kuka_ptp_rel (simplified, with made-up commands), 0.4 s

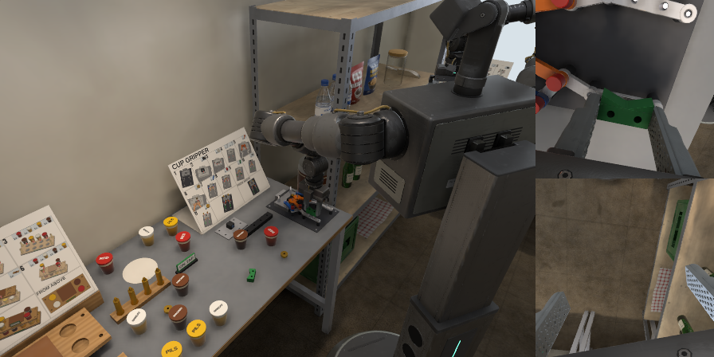R joints 141 44 -121 131 -72 31 -150, 399 -301 477, 0 0 -100, 63 78 0, 110. L joints 75 22 -117 95 -59 -17 -77, 449 178 65, 0 0 -100, -86 -51 0, 45. Torso joints 896. Base. Camera -588 713 983, 79 -27 -55, -33 -95 -1

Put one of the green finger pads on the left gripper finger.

R: PTP_REL {A1 -0.22, A2 -0.27, A3 -0.05, A4 -0.42, A5 0.02, A6 -0.01, A7 -0.19}
L: PTP_REL {A1 -0.92, A2 -0.18, A3 -0.29, A4 -1.67, A5 0.99, A6 0.05, A7 -1.39}
L: GRIP(35.6)
